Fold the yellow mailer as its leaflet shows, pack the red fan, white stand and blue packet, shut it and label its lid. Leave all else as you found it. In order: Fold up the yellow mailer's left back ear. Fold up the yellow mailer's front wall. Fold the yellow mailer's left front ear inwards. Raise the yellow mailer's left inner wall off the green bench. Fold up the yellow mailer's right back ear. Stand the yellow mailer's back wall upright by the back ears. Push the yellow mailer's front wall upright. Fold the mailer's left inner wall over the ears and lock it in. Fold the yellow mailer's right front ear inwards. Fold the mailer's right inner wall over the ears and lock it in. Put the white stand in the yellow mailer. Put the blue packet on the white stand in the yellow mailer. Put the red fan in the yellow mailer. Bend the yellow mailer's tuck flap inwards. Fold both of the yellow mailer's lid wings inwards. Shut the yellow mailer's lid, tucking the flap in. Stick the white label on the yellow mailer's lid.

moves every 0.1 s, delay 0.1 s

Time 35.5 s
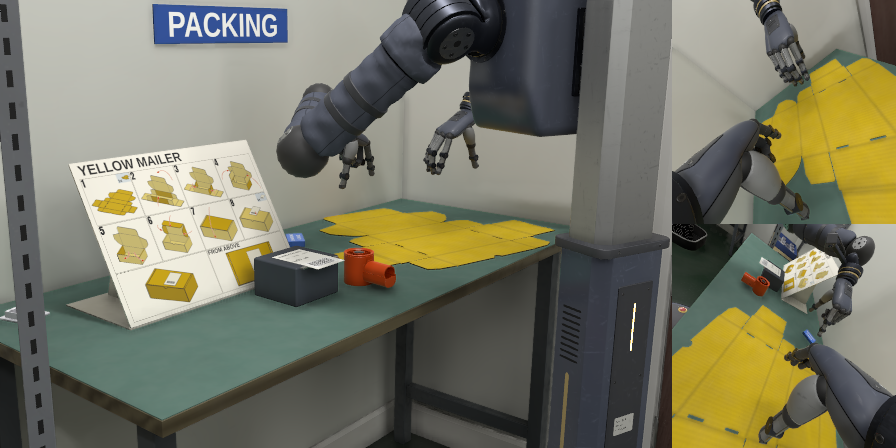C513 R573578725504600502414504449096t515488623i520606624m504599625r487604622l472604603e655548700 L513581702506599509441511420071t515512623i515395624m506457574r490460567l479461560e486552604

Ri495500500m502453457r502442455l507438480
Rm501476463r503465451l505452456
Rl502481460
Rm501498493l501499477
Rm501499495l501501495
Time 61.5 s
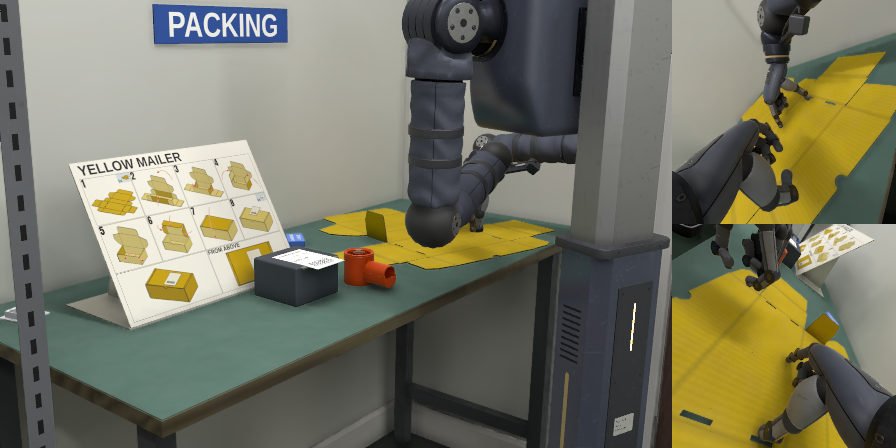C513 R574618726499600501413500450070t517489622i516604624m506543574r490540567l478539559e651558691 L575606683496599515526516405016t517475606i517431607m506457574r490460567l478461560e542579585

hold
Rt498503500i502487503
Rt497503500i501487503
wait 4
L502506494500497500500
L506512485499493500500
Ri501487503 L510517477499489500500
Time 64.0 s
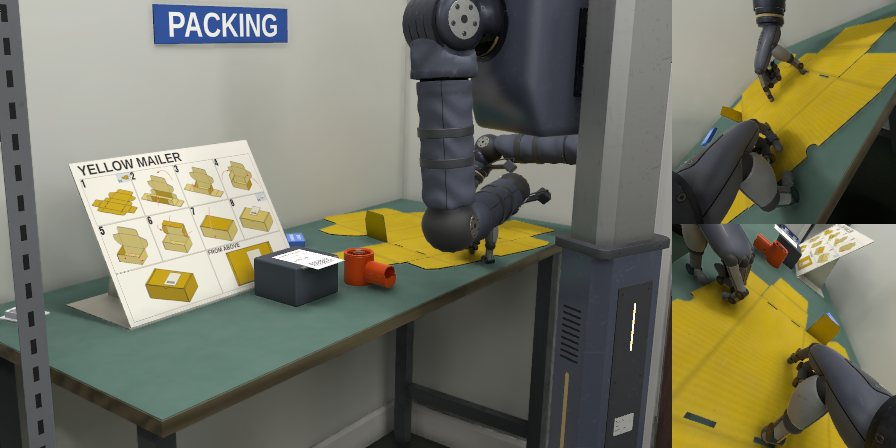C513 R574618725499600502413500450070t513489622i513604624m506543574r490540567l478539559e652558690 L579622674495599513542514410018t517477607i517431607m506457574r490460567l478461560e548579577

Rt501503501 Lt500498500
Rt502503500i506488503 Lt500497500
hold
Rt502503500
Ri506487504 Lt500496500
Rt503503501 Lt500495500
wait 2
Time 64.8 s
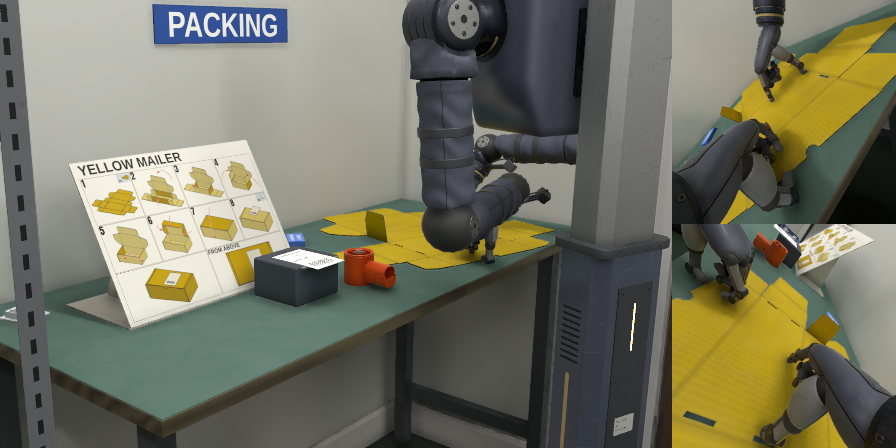C513 R574618726499600502413500450069t514490622i515604624m506543574r490540567l478539559e652558690 L579622675495599513542514410019t517478607i517431607m506457574r490460567l478461560e548579577

Lt500494500
hold
Rt503502501i506487504 Lt500493499
hold
Ri506487503 Lt500492499
hold
Ri506488503 L496503504
Rt503503501 L496499504t500491499
Rt503503500 L496496504
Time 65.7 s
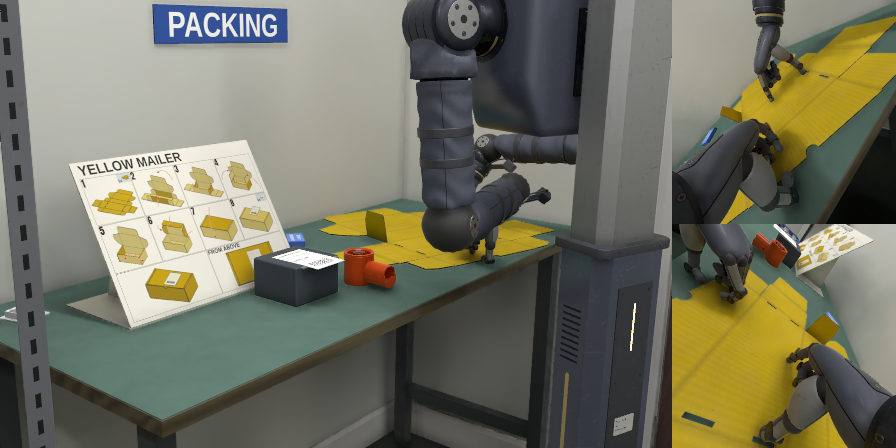C513 R574618726499600502413500450070t515489623i516604624m506543574r490540567l478539559e652558690 L579621674495599512542513410018t517477607i517431607m506457574r490460567l478461560e548579577

L496493504t500491498
L496493504
hold
Lt499491497
Rt502503501
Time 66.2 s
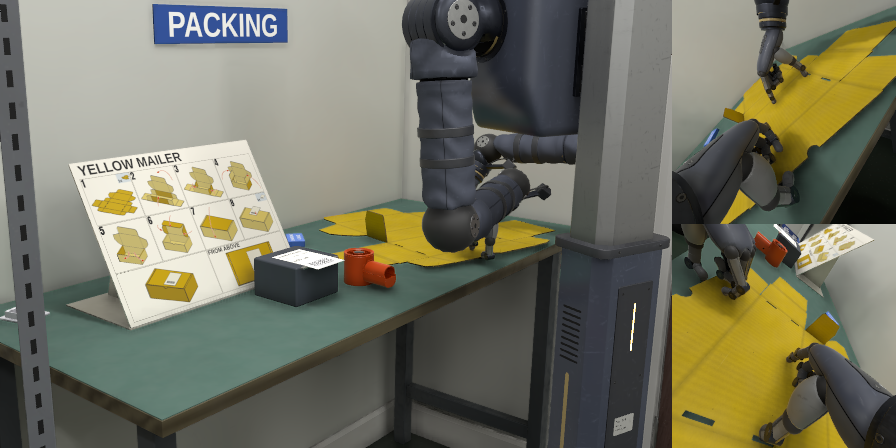C513 R574618726499600502413500450070t516489622i516604624m506543574r490540567l478539559e652558690 L578619674495599513542514410019t517477608i517431607m506457574r490460567l478461560e549579577

Ri504486504
hold
hold
Rt503503501
Lt499492497
hold
Lt498492497
Ri504487503
hold
hold
hold
hold
hold
Lt498493497
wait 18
Lt499493498
hold
Ri504487503 L497499504
hold
hold
hold
hold
hold
hold
Lt499494497
hold
Lt499494498
hold
Ri503487504
hold
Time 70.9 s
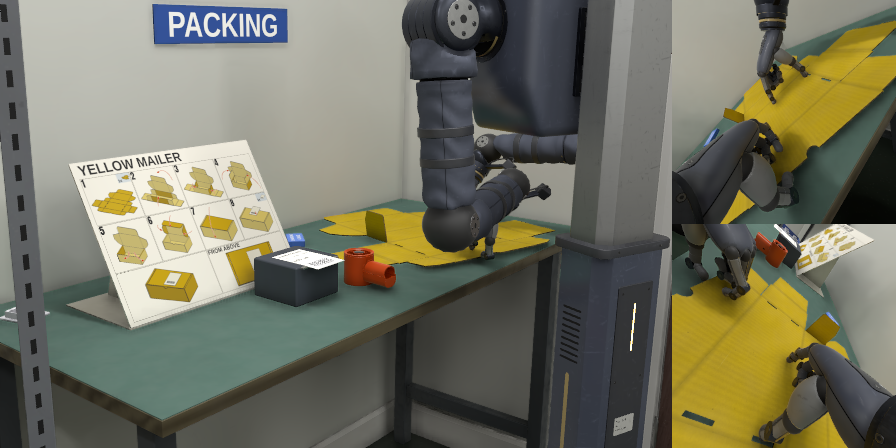C513 R574618726499600502413500450070t516490623i515605624m506543574r490540567l478539559e652558690 L578619675495599513542514410019t517478607i517431607m506457574r490460567l478461560e549579577

hold
Ri504487503
hold
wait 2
L496496505t500494498
R505514496 L495493506
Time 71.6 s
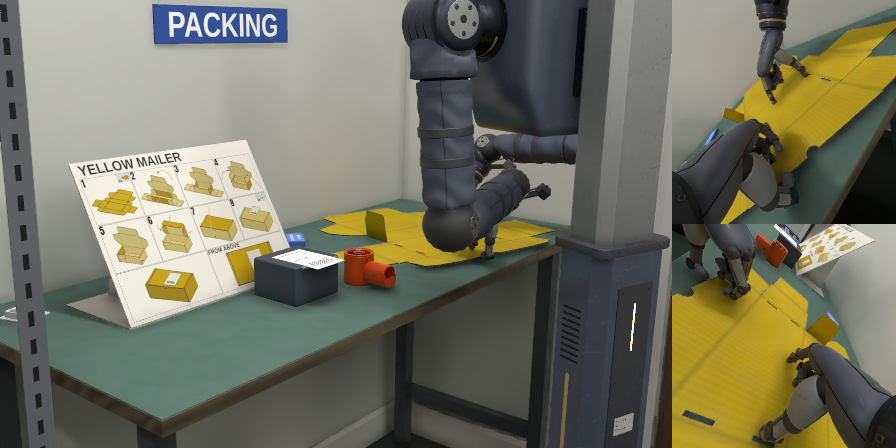C513 R574618726499600502413500450070t516490623i515604624m506543574r490540567l478539559e652558690 L578619675495599513542514410019t517478607i517431607m506457574r490460567l478461560e549579577

L495491506
L495490507t499493498
Ri505487504 L496492507
hold
hold
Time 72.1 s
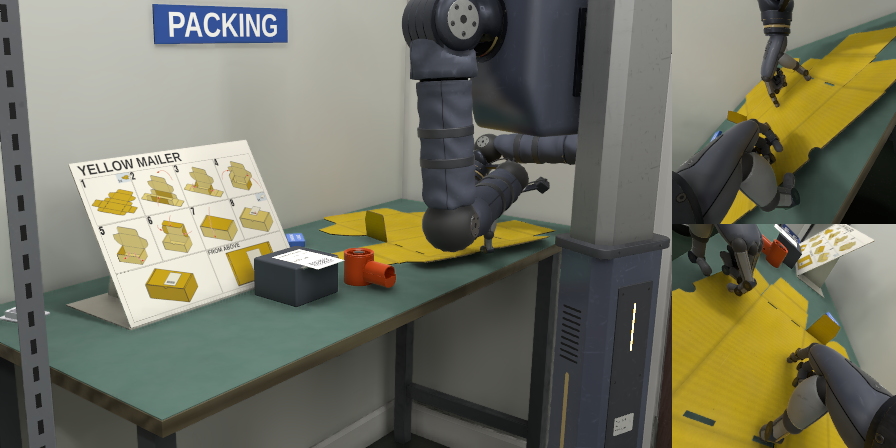C513 R574618725499600502413500450069t515490623i514605624m506543574r490540567l478539559e652558690 L578616676495599513542514410021t517479608i517431607m506457574r490460567l478461560e549579578

hold
hold
hold
Ri506487503 Lt499491497
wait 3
L495494506
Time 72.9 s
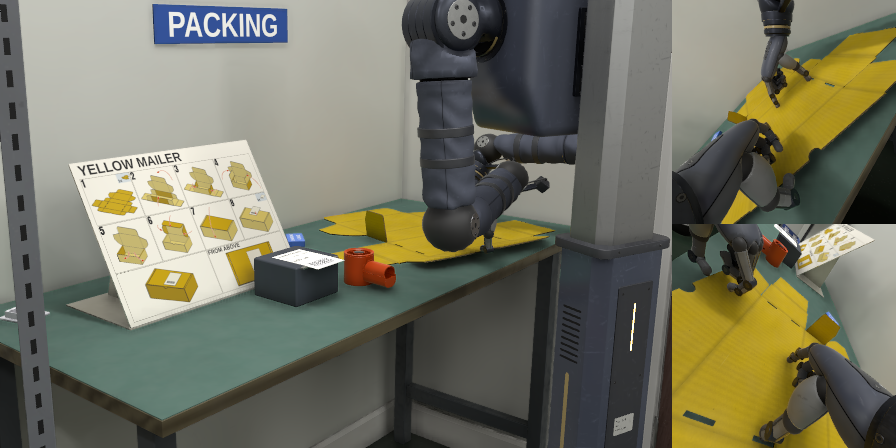C513 R574618726499600502413500450069t515490623i515605623m506543574r490540567l478539559e652558690 L578616676494599513542514410021t517479608i517431607m506457574r490460567l478461560e549579578

L494489508
L495489508t500498499e497501508
L496490507t501503500e497501507
Ri503486504 Le499500504
Rt501502500 L499498502
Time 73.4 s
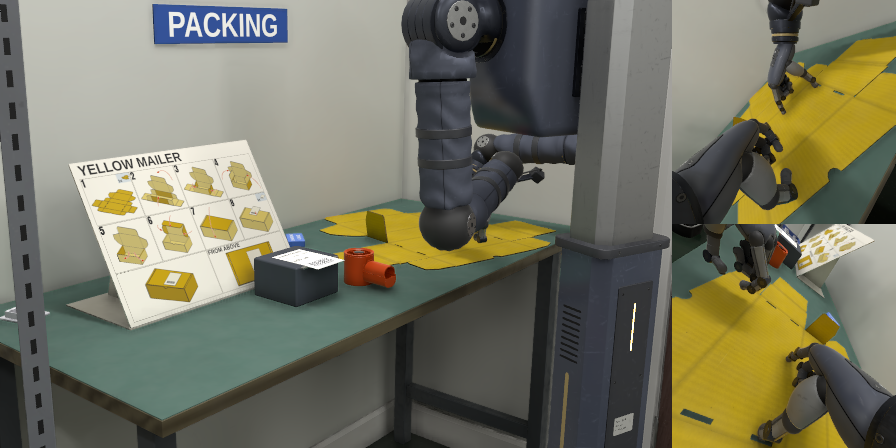C513 R574618725499600501413500450069t518490623i517605624m506543574r490540567l478539559e652558690 L575611679494599513542514410016t517474606i517431607m506457574r490460567l478461560e548579581

L500500501
R504514498i502486503
hold
Rt500502500
Ri501486503
Ri501486504 L500500501
hold
